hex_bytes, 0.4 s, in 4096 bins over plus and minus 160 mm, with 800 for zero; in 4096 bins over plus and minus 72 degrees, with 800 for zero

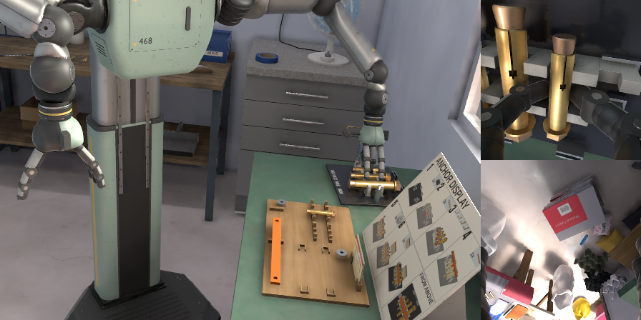R -317 540 936, 0 100 0, 82 0 57, 126, tips 0 -75 145, 23 74 147, 0 74 147, -23 74 147. L 470 744 1520, 1 97 -23, -3 23 97, 13, tips 0 16 144, 23 -79 145, 0 -15 146, -23 -79 145. Camera 788, 4 44 90, 100 -8 0

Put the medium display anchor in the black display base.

8008008008008008000008008008008008008008008008008008008008047C371480080580DAB08008C180280073879180073380080072A783
